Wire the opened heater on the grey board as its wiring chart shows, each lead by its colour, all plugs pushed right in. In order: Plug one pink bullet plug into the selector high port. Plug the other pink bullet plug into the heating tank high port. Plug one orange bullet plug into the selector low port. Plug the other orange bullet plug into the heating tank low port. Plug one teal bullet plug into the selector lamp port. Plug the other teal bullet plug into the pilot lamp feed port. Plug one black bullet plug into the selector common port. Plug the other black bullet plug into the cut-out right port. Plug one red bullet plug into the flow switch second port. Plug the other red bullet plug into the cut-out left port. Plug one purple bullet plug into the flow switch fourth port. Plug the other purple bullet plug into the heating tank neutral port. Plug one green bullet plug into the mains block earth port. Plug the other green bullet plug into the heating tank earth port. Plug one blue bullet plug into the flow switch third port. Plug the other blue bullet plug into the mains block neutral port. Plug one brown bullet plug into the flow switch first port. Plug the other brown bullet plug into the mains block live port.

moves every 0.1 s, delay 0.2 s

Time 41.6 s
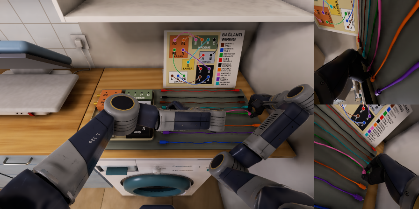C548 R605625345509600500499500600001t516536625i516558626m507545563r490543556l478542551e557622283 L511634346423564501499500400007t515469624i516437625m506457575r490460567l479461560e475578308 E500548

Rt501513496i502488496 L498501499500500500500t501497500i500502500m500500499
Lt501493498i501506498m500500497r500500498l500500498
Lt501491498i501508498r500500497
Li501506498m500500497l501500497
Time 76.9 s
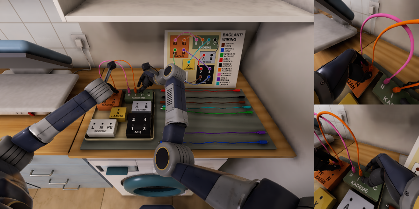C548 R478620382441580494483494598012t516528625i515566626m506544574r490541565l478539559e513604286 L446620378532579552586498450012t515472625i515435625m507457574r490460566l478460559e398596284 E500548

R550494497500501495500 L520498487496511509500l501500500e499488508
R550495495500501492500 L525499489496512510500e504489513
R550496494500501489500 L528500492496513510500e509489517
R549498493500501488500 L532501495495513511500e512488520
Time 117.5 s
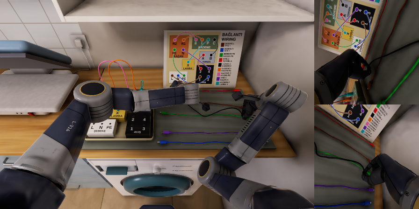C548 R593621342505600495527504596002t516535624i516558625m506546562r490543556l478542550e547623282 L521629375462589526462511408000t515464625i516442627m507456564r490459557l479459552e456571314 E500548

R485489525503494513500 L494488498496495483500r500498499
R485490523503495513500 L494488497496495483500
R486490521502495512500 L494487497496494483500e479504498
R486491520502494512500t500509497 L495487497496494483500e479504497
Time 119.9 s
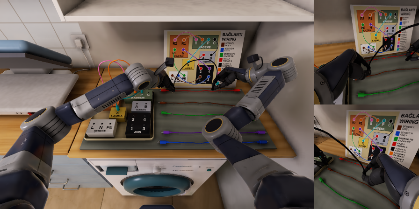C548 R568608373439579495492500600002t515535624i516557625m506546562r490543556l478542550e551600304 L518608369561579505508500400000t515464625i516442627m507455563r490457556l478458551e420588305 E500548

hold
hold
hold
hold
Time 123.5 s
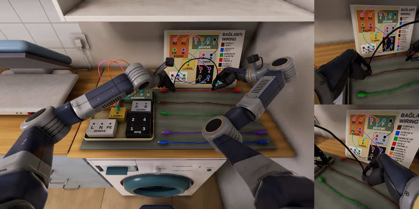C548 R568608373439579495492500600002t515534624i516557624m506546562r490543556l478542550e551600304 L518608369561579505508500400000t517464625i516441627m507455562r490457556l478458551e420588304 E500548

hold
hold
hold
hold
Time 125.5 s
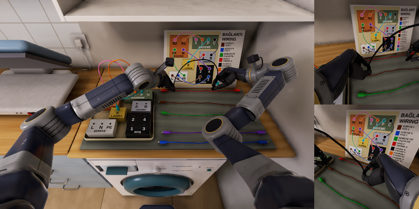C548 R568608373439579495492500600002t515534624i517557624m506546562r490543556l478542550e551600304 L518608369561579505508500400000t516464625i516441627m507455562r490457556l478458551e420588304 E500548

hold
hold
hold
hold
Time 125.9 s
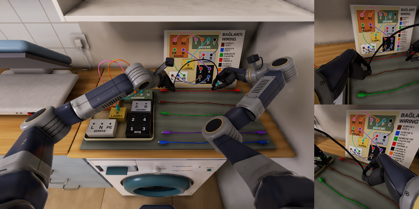C548 R568608373439579495492500600002t515534624i517557624m506546562r490543556l478542550e551600304 L518608369561579505508500400000t516464625i516441627m507455562r490457556l478458551e420588304 E500548

Rt502510497i501491497
R497499499500499500500t502511497i501490497 L499498499t501484494i502517494
R488499500500498500500t502512496i501489496 L496491502t501483494i502518494
R477500502500496500500e487499500 L492483505t501482494
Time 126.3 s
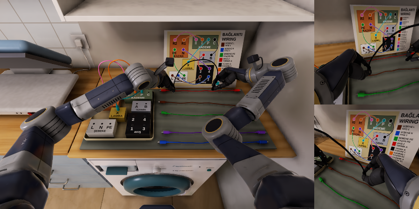C548 R568608373439579495492500600002t515534624i517557624m506546562r490543556l478542550e551600304 L518608369561579505508500400000t516464625i516441627m507455562r490457556l478458551e420588304 E500548

R465501503500494500500t502512496i502488495 L486473504500502500500
R455501504500492500500 L481466500500506500500e486482500
R449501504501492500500 L475468490500511500500i504520493e478485494
R448502505501492500500 L470477483501515501500e474494488
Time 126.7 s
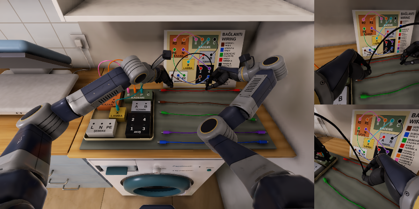C548 R558609374439579492486500599002t515535624i516557625m506546562r490543556l478542550e545600303 L514601371561579504507500400000t516463625i515441627m507455562r490457556l478458551e418585305 E500548

R448503505500491500500 L469488482501515501500t502482493i503521492e474502484
R449502505500491500500 L473497484500514500500t503479491i502524490
R449502506501491500500 L482502490500510500500t504476490i503527489
R449503506501491500500 L489504494500506501500t505473488i506529488
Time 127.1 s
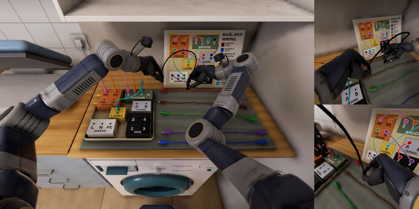C548 R536610377441579484473500596002t516535624i516557624m506546562r490543556l478542550e537600302 L502591365560580493488501401000t515463625i518441627m507455562r490457556l478458551e408581301 E500548

R450502506501492500500t501514496i502487495 L487510495500507501500t504481493i504521493
R451501506500492501500t502517495i503484494 L482518496500508501500t503483494i503518494
R451502505500492501500t502520493i503481492 L480530498500508501500
R455503505501493500500t503523491i504478490 L482539500500506500500i501519493e497521486
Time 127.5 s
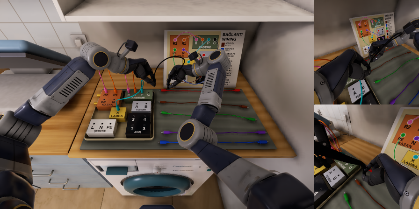C548 R513611380444579476460499591001t515535624i516557624m506546562r490543556l478542550e530598301 L495594362558580485474501403000t515463624i516441627m507455562r490457556l478458551e403585296 E500548

R469505503t503525489i505475488 L488538501500504500500t501484494i503521492
R482506501501499500500t504528487i506473486 L493532501
R491508500t503524490i504476489 L497524499t501481493i504524491
R496508500t502515495i503484494 L498516499t502483495i504520493
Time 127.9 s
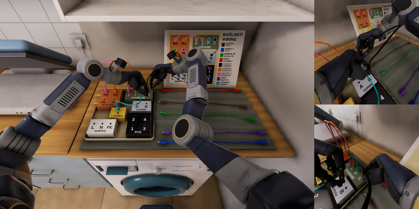C548 R495613382446579470450499587001t515536624i516557625m506546562r490543556l478542550e526594302 L487607362556580480466501406000t515463625i515441627m507455562r490457556l478458551e402594290 E500548

R499505499t501511497i502488496 L500507499
Li500520492
Rt502512496 L501500499t503483494
hold
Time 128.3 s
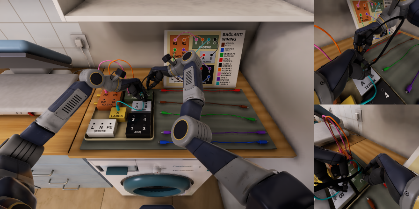C548 R491617383447579470450499587001t515536624i517557625m506546562r490543556l478542550e526594301 L485617362556580480465501406000t514464625i520443627m507455562r490457556l478458551e403598287 E500548

hold
hold
R502499499 L502499498
hold
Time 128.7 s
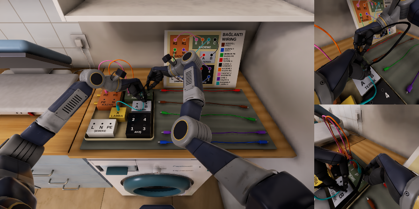C548 R491617383446579471450498587001t515535624i516557625m506546562r490543556l478542550e525594301 L485617362556581480465501406001t513465625i516444627m507455562r490457556l478458551e403598287 E500548

L502499499
hold
hold
hold
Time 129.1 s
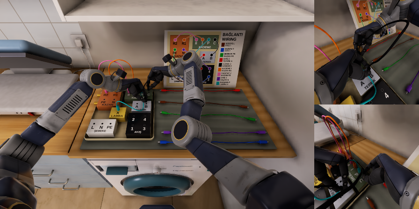C548 R491617383446579471450498587001t515535624i516557625m506546562r490543556l478542550e526594301 L486617362556581480465501406001t513465625i516444627m507455562r490457556l478458551e403598287 E500548

R501500498500500499500t502510497i502489496 L501501500499499500500t503483495i503518494
R501502499t502509497i502491496 L502502501499499499500t504485495i503516494
R500503499500500499500t501508497i501492497 Li503516495
R501504499 L501500499t503486496i502515495
R501504498t501507498i500493498 L501502499t503486496i502514495
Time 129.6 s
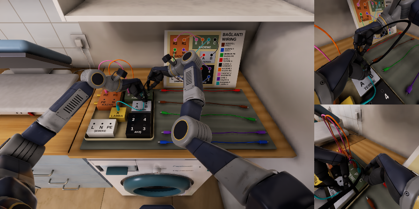C548 R491617383447580471450499587001t515535624i516557625m506546562r490543556l478542550e526594301 L486617363556580480466500406001t513465625i516443627m507455562r490457556l478458551e403598287 E500548

R501504498 L501504499t503487496
R501504499i501493498 L501504498
R501505498t501508498m500500501l501500501 L500503499i502513496
Rt501510497i502491497 L500502499t502487497
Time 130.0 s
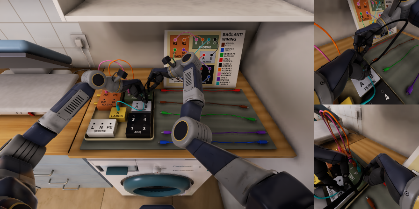C548 R491619383448580471450499587002t515535624i516557625m506546562r490543556l478542550e526595301 L486618363557580480466500406001t513466625i516443627m507455562r490457556l478458551e404599287 E500548

Rt501511496i502490496 L501502499t502486496i502515495
Rt500512496i502488495 Lt502484495i502517494
Rt501514496i502486495 Lt503482494i503519493
Rt501519494i503482493 Lt503478492i504523491m500500501
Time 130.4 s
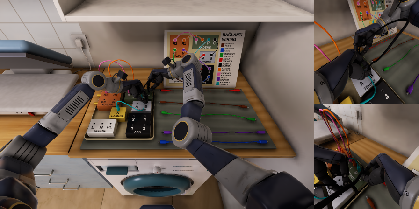C548 R491620383447580471450499587002t516535624i517557625m506545563r490543556l478542551e526595301 L486619363557580480466500406001t514466625i516443627m507455562r490457556l478458551e404600287 E500548

R500501499t502527489i504475488 L501499499t504469487i506532485r500500501
Rt502528487i504473486 L501497499t505466484i506535482
R501505498t502529487i503472485 L501495499t505469486i506532484
R501510497 L500493499t504477492i504524490m500499499r500500499
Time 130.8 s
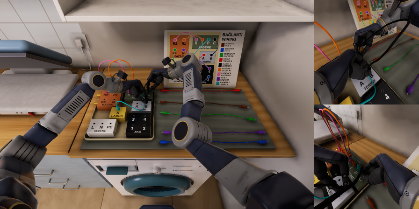C548 R491620383447580471450499587001t516535624i518557625m506546563r490543556l478542551e526595301 L486619363557580480466500406000t514465625i517444627m507455563r490457556l478458551e404600287 E500548

R501513496 L500494499t503482494i503519493
R501515496 L501496499m500500499
R500515497 L501498500t504481494e498497501
R500512497e498500499 Le498497501
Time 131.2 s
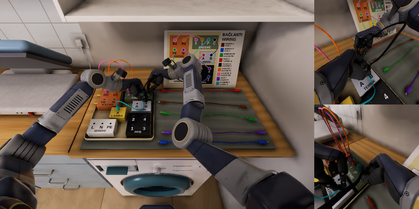C548 R491621383447580472451498587000t516536624i517557625m506546563r490543556l478542551e526596301 L486617363557580480466500406001t513465625i516444627m507454563r490457556l478458551e403599288 E500548

hold
R500510496
R499505497
R499501497
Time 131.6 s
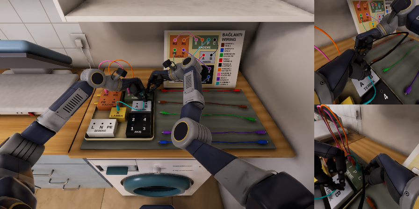C548 R491622384446580472451498587000t517536624i517557625m506546563r490543556l478542551e526596301 L486617363557580480466500406001t513465625i516444627m507455562r490457556l478458551e403598288 E500548

R499500497
hold
hold
hold
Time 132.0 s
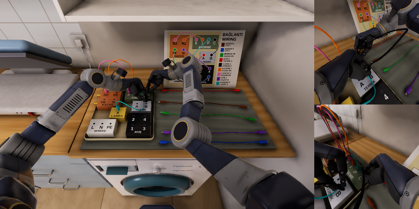C548 R491621383447580471451499587000t516536624i517557625m506546563r490543556l478542551e525595301 L486617363557580480466500406001t513465625i516444627m507455562r490457556l478458551e403598288 E500548

R500500498t503527488i504474487 L500501499497500501500
R501500498t503524490i503477490 L500503500495500501500t503483495i503517494
Rt503521491i503479491 L501503500497500501500t503485495i503516494
Rt502518493i502483493 L501504499t503485496i503515495
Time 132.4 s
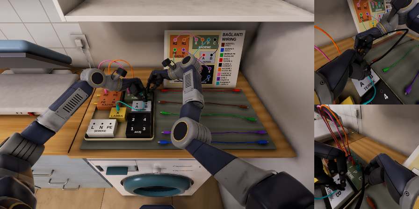C548 R491621383448580471450499587000t516536624i517557625m506546563r490543556l478542551e525595301 L486617362556580478466498406001t513465625i516444627m507455562r490457556l478458551e403597288 E500548

Ri502481492 L501505499t503486496
Ri503482493 L501505499i502514495
R501500499t502517494i503483493 L501504499
L501504499t502487496
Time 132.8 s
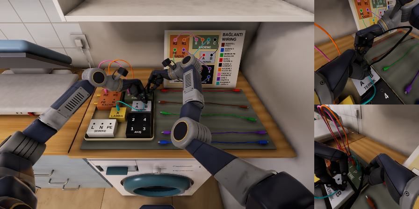C548 R491621383448580471450499587000t516536624i516557625m506546563r490543556l478542551e525595301 L486619363556580476466495406001t513465625i517443627m507455562r490457556l478458551e404597289 E500548

Lt502485496i501516495
Lt502483495i502517494
Rt503516494i503484494 Lt502481494i502519493
Lt502479493i503521492
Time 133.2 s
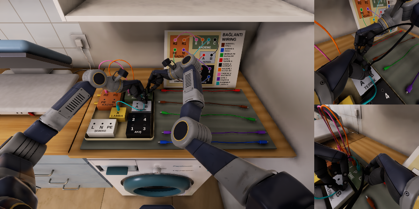C548 R491621383448580471450499587000t516536624i516557625m506546563r490543556l478542551e526595301 L486620363556579476466495406001t514466625i517444627m507455562r490457556l478458551e404598289 E500548

Lt503478492i503522491
Lt503477492i504523491
hold
Rt502513496i502486495 Lt503473490i503527488m500500501
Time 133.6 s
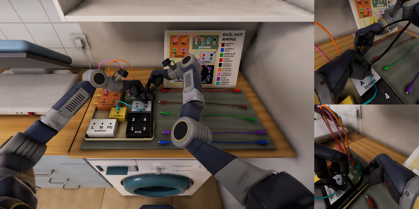C548 R491621383448580471450499587001t516536624i517557625m506546563r490543556l478542551e526595301 L486620363556580476466495406001t514465625i519444627m507455562r490457556l478458551e404598289 E500548

Rt501508498i501491497 L502501498t505466485i507534483
Rt501510497i501490496 L501501498t505465484i507535482
Rt501512496i501488496 L501504498i506536481
Rt502514495i502486495 L501509498
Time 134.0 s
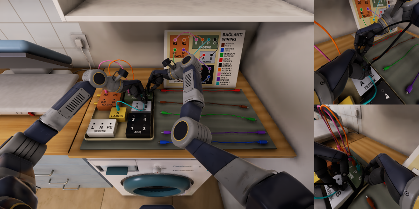C548 R491621383448580471450499587001t516536624i517558625m506546563r490543556l478542551e526595301 L486620363556579476466495406000t514465625i516444627m507455563r490457556l478458551e404598289 E500548

Rt502515494i502485494 L501512498
Rt502513496i502486495 L501513498
R501500499t502514495i502484494 L501512498499501501500
Rt502515495i503484494 L502509497
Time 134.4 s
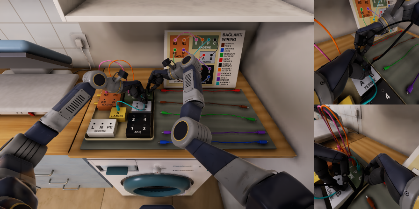C548 R491621383448580471450499587001t516536624i516558625m506546563r490543556l478542551e526595301 L486621363556579477466496406000t515465625i517444627m507455563r490457556l478458551e404599288 E500548

L502509497
L502508497
L502504498
L502500498
